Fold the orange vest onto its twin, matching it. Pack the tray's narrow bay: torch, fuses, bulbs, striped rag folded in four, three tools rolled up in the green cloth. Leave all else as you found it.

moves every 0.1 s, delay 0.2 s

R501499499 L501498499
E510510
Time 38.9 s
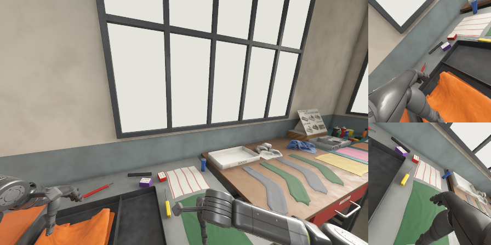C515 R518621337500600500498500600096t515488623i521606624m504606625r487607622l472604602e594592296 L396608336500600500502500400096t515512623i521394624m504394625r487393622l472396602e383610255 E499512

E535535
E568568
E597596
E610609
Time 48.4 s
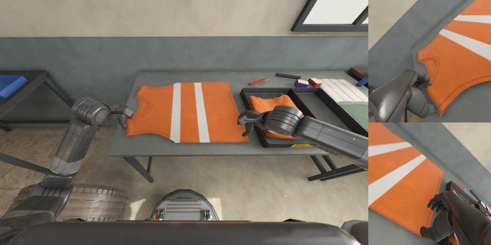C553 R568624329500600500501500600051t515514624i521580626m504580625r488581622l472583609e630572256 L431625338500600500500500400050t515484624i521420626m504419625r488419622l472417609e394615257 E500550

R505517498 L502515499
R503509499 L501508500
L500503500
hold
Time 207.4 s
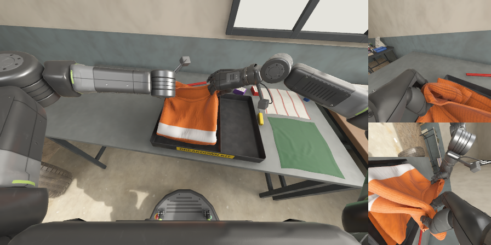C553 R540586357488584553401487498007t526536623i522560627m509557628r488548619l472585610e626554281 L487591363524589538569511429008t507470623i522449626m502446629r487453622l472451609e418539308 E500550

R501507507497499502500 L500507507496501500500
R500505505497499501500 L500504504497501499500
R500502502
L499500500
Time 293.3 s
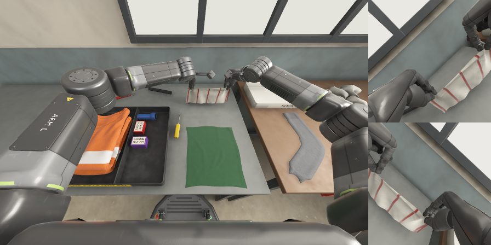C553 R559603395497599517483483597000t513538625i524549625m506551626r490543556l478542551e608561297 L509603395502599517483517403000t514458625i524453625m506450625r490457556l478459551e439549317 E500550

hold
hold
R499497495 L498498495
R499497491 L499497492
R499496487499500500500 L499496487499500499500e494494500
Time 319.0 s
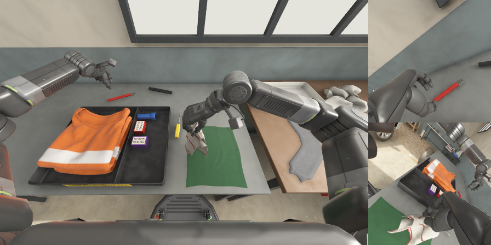C553 R507598314500600500400500498000t514537625i525548625m507551625r490543556l478542551e605565300 L397600396496599513533514407034t515478624i524429625m506429625r490459566l478461559e384550291 E500550

R480503472
R475503478500501500500e478501515
R472504483
R469505488
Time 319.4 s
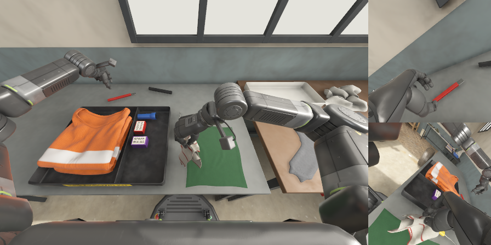C553 R501599304500600501400500499000t514537625i525548625m507551625r490543556l478542551e601566302 L397600396496599513533514407034t515478624i524429625m506429625r490459566l478461559e384550291 E500550

R468507491
R468509494
R469510495
R469510496
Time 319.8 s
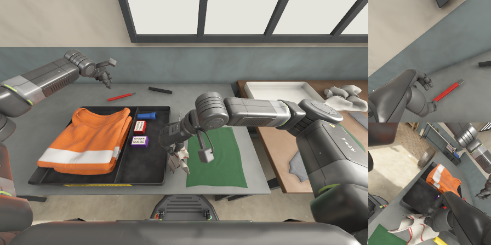C553 R488601299500600500400500500000t514537625i525548625m507551625r490543556l478542551e589567309 L397600396496599513533514407034t515478624i524429625m506429625r490459566l478461559e384550291 E500550

R469511497
R470514498
R472516498500500501500
R476515499
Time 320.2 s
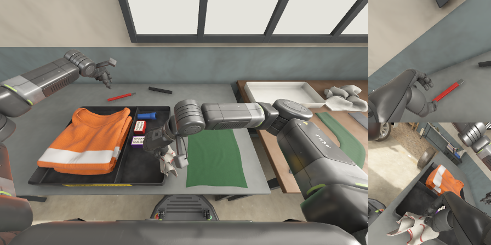C553 R476606298501600500400501500000t514537625i525548625m507551625r490543556l478542551e576571312 L397600396496599513533514407034t515478624i524429625m506429625r490459566l478461559e384550291 E500550

R481513499
R486511499
R491508499
R496504499
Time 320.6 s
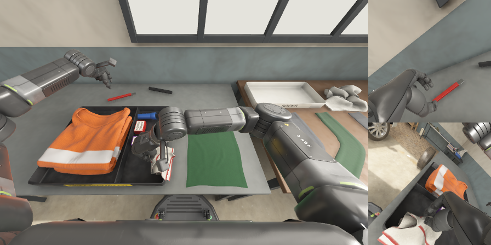C553 R466612297500600500400500500000t514537625i525548625m507551625r490543556l478542551e566575313 L398600396496599513533514407034t515478624i524429625m506429625r490459566l478461559e384550291 E500550

hold
hold
hold
hold
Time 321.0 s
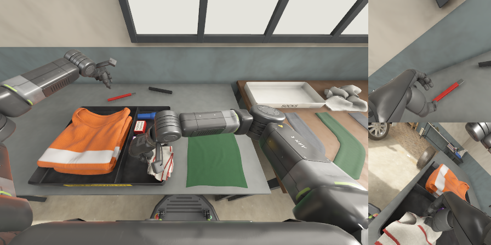C553 R463615297500600500400500500000t514537625i525548625m507551625r490543556l478542551e564576312 L398600396496599513533514407034t515478624i524429625m506429625r490459566l478461559e384550291 E500550

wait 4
R499500500
R497501500
R494503500500499501500
R492505500
R490507500500498501500
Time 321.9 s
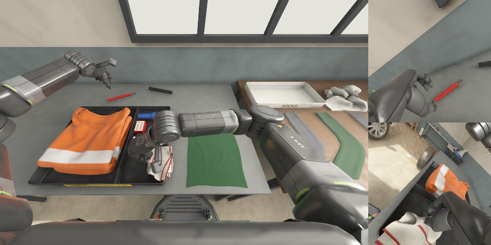C553 R462615298500600500400500500000t514537625i525548625m507551625r490543556l478542551e563577312 L398600396496599513533514407034t515478624i524429625m506429625r490459566l478461559e384550291 E500550

R488508500501498502500
R487509500
R488509500500499502500
R488510500500498502500
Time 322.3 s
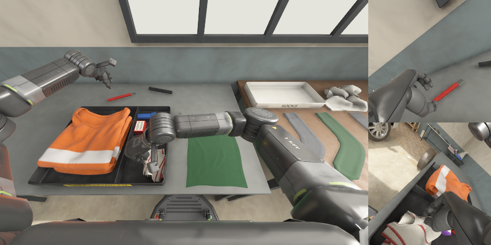C553 R457618298498600500400498497000t514537625i525547625m507551625r490543556l478542551e560578312 L398600396496599513533514407034t515478624i524429625m506429625r490459566l478461559e384550291 E500550

R489510500500498503500
R489511499500498503500
R489511499500498503500
R490512500
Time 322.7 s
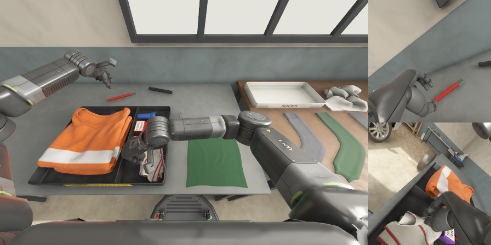C553 R452623298495600500400495495000t514537625i525547625m507551625r490543556l478542551e556581311 L398600396496599513533514407034t515478624i524429625m506429625r490459566l478461559e384550291 E500550

R491511499500499503500
R492510499500498503500
R493509499
R495506499500499502500
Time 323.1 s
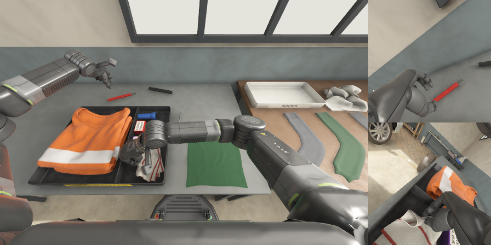C553 R448628298492600499401492493000t514537625i525547625m507551625r490543556l478542551e554585309 L398600396496599513533514407034t515478624i524429625m506429625r490459566l478461559e385550291 E500550

R497504499
R499502500
hold
R501500499
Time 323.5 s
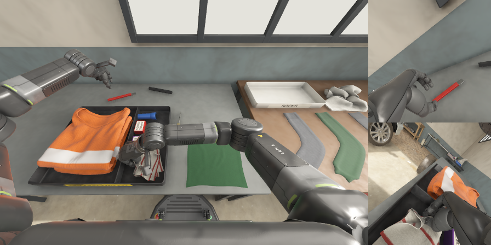C553 R445630298490599499401490491000t514537625i525547625m507551625r490543556l478542551e552587308 L398600396496599513533514407034t515478624i524429625m506429625r490459566l478461559e384550291 E500550

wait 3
R503496499e500494503
R505492499500500499500e501491505
R507486500501500498500e501490505
R509482499500500497500e502489506
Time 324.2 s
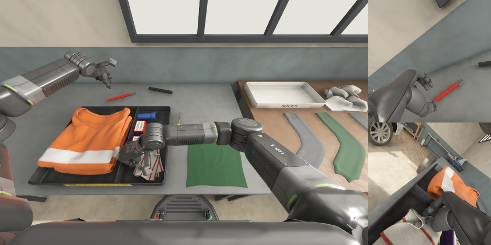C553 R446630298490599499401490492000t514537625i525547625m507551625r490543556l478542551e552586308 L398600396496599513533514407034t515478624i524429625m506429625r490459566l478461559e385550291 E500550

R512476500500501497500
R514473500500501497500
R515472500500501497500
R516472501500501497500
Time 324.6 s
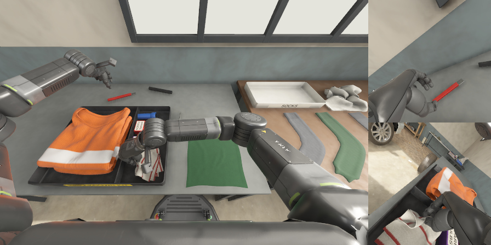C553 R449624298493600500401493492000t514537625i525547625m507551625r490543556l478542551e554582311 L398600396496599513533514407034t515478624i524429625m506429625r490459566l478461559e385550291 E500550

R516472502500501497500
R516472504
R515472506500501499500
R515472508500501499500
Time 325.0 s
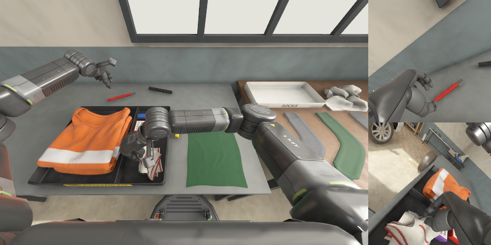C553 R456611299497600500400497494000t514537625i525547625m507551625r490543556l478542551e558573314 L398599396496599513533514407034t515478624i524429625m506429625r490459566l478461559e384550291 E500550

R516474509500501498500
R517475511
R518478513500501499500
R520482515
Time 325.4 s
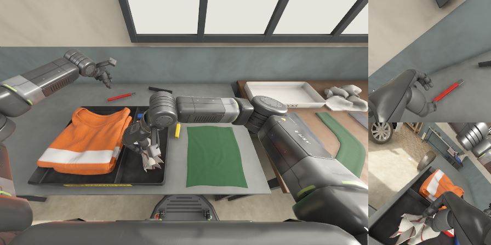C553 R462601303499600500400499495000t514537625i525547625m507551625r490543556l478542551e563567315 L398599396496599513533514407034t515478624i524429625m506429625r490459566l478461559e384550291 E500550

R522488518500501500500
R523494520500501500500
R521497522500501500500
R520498524
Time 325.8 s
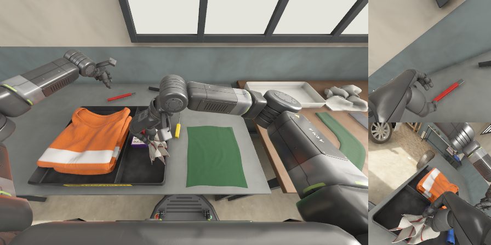C553 R468595309500600500400500496000t514537625i525547625m507551625r490543556l478542551e569565315 L398600396496599513533514407034t515478624i524429625m506429625r490459566l478461559e384550291 E500550

R519498525500501500500
R518498525
R517498526500501499500
R517498526e509495498
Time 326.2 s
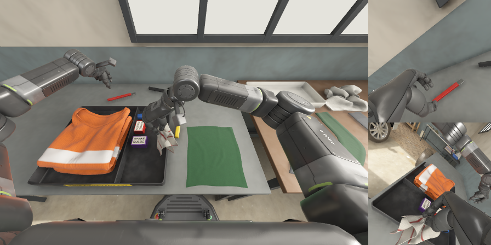C553 R477595320499600500400499497000t514537625i525547625m507551625r490543556l478542551e577565313 L397599396496599513533514407034t515478624i524429625m506429625r490459566l478461559e384550290 E500550

R516498526501501500500
R516498526
R516499526
R516499527
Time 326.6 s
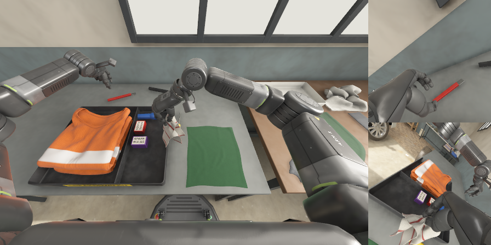C553 R482595329500600500400500498000t514537625i525547625m507551625r490543556l478542551e580564313 L397600396496599513533514407034t515478624i524429625m506429625r490459566l478461559e384550290 E500550

R516499527500501500500
R516498526
R516498526
R516498526
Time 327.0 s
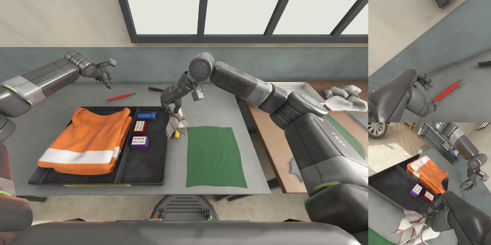C553 R488595340500600500400500499000t514537625i525547625m507551625r490543556l478542551e581564312 L397600396496599513533514407034t515478624i524429625m506429625r490459566l478461559e384550290 E500550

R516499526
R516499526
R517499526
R517499525
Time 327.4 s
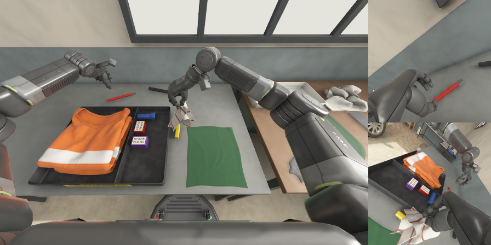C553 R494594351500600500400500500000t514537625i525547625m507551625r490543556l478542551e581563312 L397600396496599513533514407034t515478624i524429625m506429625r490459566l478461559e384550290 E500550

R517500525
R516503525e494495503
R516506525
R516509525
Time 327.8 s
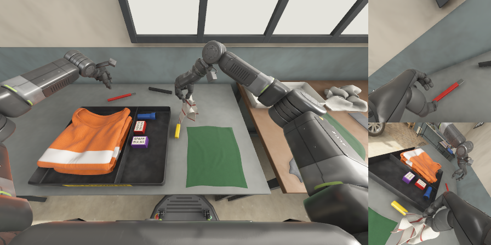C553 R501595363500600500400500499000t514537625i525547625m507551625r490543556l478542551e579562313 L397600396496599513533514407034t515478624i524429625m506429625r490459566l478461559e384550290 E500550

R517511522
R518515518
R521518510
R523519504
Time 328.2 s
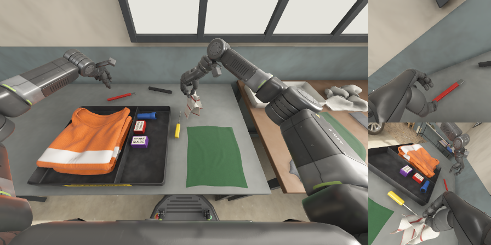C553 R507598372500600500400500499000t514537625i525547625m507551625r490543556l478542551e576561314 L397599395496599513533514407034t515478624i524429625m506429625r490459566l478461559e384550290 E500550

R524520500
R523520499
R524521498
R524520499500500501500
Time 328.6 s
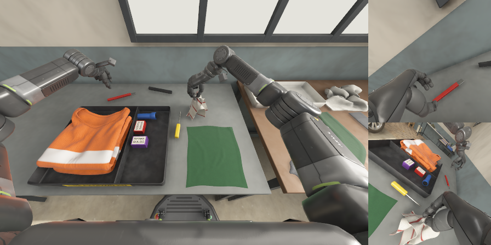C553 R515606375500600500400500500000t514537625i525547625m507551625r490543556l478542551e579565313 L397599395496599513533514407034t515478624i524429625m506429625r490459566l478461559e384550290 E500550

R526519499
R526518499500500502500
R527518498500500503500e512507493
R526518498500500503500
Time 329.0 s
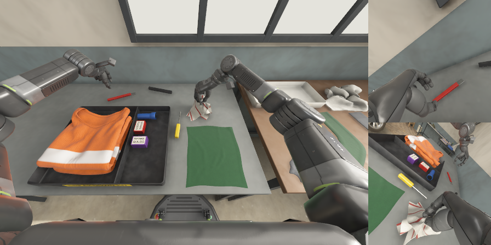C553 R524614375499600500400499500000t514537625i525547625m507551625r490543556l478542551e584569310 L397599395496599513533514407034t515478624i524429625m506429625r490459566l478461559e384550290 E500550

R527518499500501503500
R525518499500500503500
R527518499500500503500
R526516499500500504500
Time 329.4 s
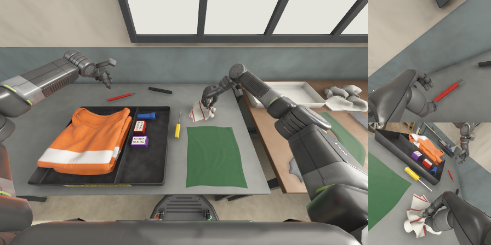C553 R536623375495600500400495500000t514537625i525547625m507551625r490543556l478542551e589574306 L397600395496599513533514407034t515478624i524429625m506429625r490459566l478461559e384550290 E500550

R524514499500500504500
R521512499500500504500
R516509499501500504500
R511506498
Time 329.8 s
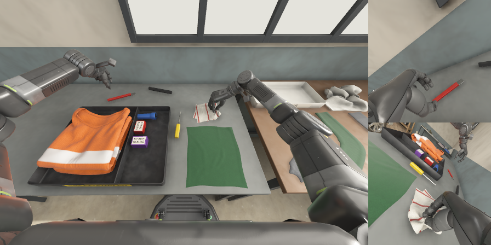C553 R545629375489599500401489500000t514537625i525547625m507551625r490543556l478542551e591577304 L397600395496599513533514407034t515478624i524429625m506429625r490459566l478461559e384550290 E500550

R506503499500500501500
R503501499
hold
hold
